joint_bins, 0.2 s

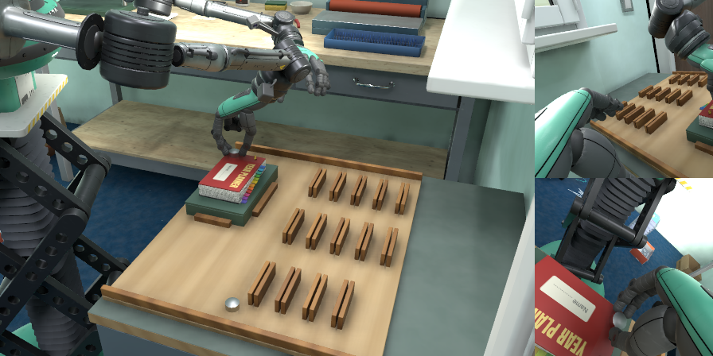R joints 82 16 -100 62 123 -91 -117, 430 -33 85, -3 2 -100, -94 33 4, 18, tips 15 30 124, 24 64 125, 6 64 125, -10 40 66, -21 39 60. L joints 62 39 -67 57 141 -60 -63, 573 129 137, -14 -61 -78, -55 71 -45, 96, tips 15 12 123, 21 -106 124, 4 -106 125, -13 -107 122, -28 -104 102. Torso joints 324. Base. Camera 446 -974 580, 5 86 -52, 100 -6 0

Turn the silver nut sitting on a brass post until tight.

131 142 125 144 137 150 154 0 129 138 124 127 123 126 128 123 126 128 128 127 128 128 127 128 128 128 129 128 128 129 255 128 128 128 128 128 128 128 128 128 128 128 128 128 128 128 127 128 128 128
